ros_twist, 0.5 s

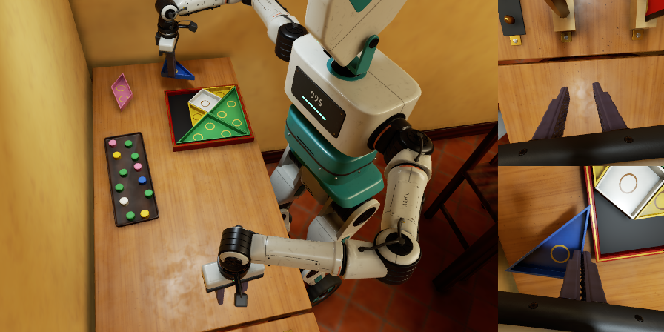R 290 -595 91, 0 0 -100, 59 81 0, 3. L 540 250 118, 0 0 -100, 97 -24 0, 40. Base. Camera 763 540 1096, -38 -49 -79, -84 53 8

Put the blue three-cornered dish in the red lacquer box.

right_twist: {linear: {x: 0.061, y: 0.084, z: -0.008}, angular: {x: -0.01, y: 0.00, z: -1.54}}
right_gripper: {position: 0.000}
left_twist: {linear: {x: 0.000, y: 0.000, z: 0.000}, angular: {x: 0.00, y: 0.00, z: 0.00}}
left_gripper: {position: 0.040}
cmd_vel: {linear: {x: 0.000, y: 0.000}, angular: {z: 0.000}}
